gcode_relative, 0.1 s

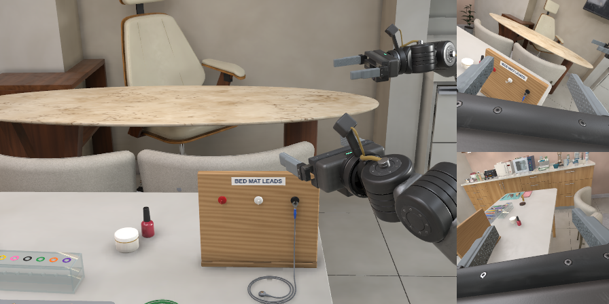R 516 -300 340, 91 41 -7, 41 -91 5, 110. L 536 276 326, 59 -81 -7, -80 -59 13, 110. Camera 456 1204 679, 23 -91 -36, -97 -24 -2

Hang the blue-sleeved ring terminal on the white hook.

T1 G91 G1 X8.2 Y13.0 Z0.0 A0.0 B0.0 C1.5 S110.0
T2 G91 G1 X-6.6 Y14.0 Z0.0 A0.0 B0.0 C1.5 S110.0
